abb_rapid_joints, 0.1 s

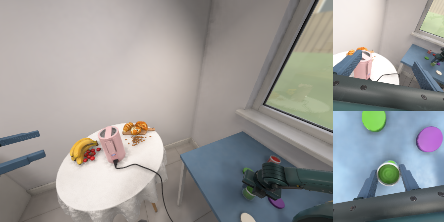R joints 17 91 -61 120 -134 53 98, 294 -450 813, 18 -19 -96, -75 -66 0, 47. L joints 39 107 -57 118 14 37 -110, 417 322 1135, 62 -76 -19, -78 -63 -1, 110. Torso joints 436. Base. Camera 118 -17 1388, 84 -16 -51, -18 -98 0
T_ROB_R: MoveAbsJ [16.6,91.0,-60.5,120.2,-134.2,52.9,98.3], vmax, fine, tool0;
T_ROB_R: g_MoveTo 46.9;
T_ROB_L: MoveAbsJ [39.4,107.2,-57.1,117.9,14.0,36.7,-110.3], vmax, fine, tool0;
T_ROB_L: g_MoveTo 110.0;
Set_torso [436.5];
Set_base [0.0,0.0,0.0];

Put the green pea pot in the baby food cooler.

T_ROB_R: MoveAbsJ [17.6,96.8,-59.4,123.2,-129.1,52.4,98.3], vmax, fine, tool0;
T_ROB_R: g_MoveTo 37.3;
T_ROB_L: MoveAbsJ [39.4,107.2,-57.1,117.9,14.0,36.7,-110.4], vmax, fine, tool0;
Set_base [-0.2,0.1,0.0];
